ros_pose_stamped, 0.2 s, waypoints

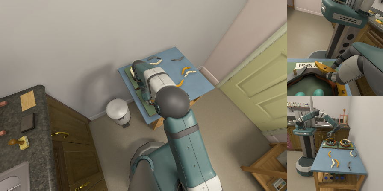R 152 464 90, 31 -21 -93, -55 -84 0, 3, tips 16 33 125, 16 59 125, 6 44 70. Base. Head 62 63. Camera -31 229 740, 21 40 -89, 88 -47 0
pose: {position: {x: 0.1521, y: 0.4639, z: 0.0901}, orientation: {x: 0.941, y: -0.282, z: 0.179, w: 0.056}}
gripper: {position: 0.0034}
thumb: {thumb_x: 0.0156, thumb_y: 0.0330, thumb_z: 0.1247}
index: {index_x: 0.0157, index_y: 0.0589, index_z: 0.1255}
middle: {middle_x: 0.0061, middle_y: 0.0439, middle_z: 0.0702}
base: {forward: 0.0000, left: 0.0000, turn_left: 0.000}
head: {pan: 1.083, tilt: 1.100}

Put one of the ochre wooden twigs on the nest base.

pose: {position: {x: 0.1521, y: 0.4641, z: 0.0759}, orientation: {x: 0.941, y: -0.281, z: 0.179, w: 0.056}}
gripper: {position: 0.0005}
thumb: {thumb_x: 0.0158, thumb_y: 0.0375, thumb_z: 0.1236}
index: {index_x: 0.0160, index_y: 0.0545, index_z: 0.1241}
middle: {middle_x: 0.0057, middle_y: 0.0437, middle_z: 0.0705}
base: {forward: -0.0002, left: 0.0000, turn_left: 0.000}
